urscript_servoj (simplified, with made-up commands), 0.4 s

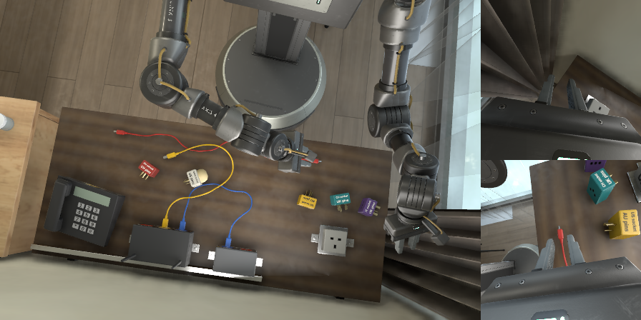R joints 81 0 -90 82 -52 3 -108, 489 168 860, -8 61 -79, 99 13 0, 26. L joints 40 15 11 98 -27 -100 -142, 671 457 950, 58 33 -74, 50 -87 0, 26. Torso joints 670. Base. Camera 680 12 1919, -13 -3 -99, -24 97 0
right: servoj([1.4161, 0.0048, -1.5733, 1.4291, -0.9115, 0.0455, -1.8800])
right: rq_move(195)
left: servoj([0.7010, 0.2676, 0.1950, 1.7050, -0.4635, -1.7418, -2.4847])
left: rq_move(195)
set_torso([0.670])
set_base([0.000, 0.000, 0.0000])

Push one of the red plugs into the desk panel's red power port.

right: servoj([1.4128, -0.0055, -1.5812, 1.4109, -0.9077, 0.0590, -1.9014])
set_base([0.000, 0.000, 0.0005])
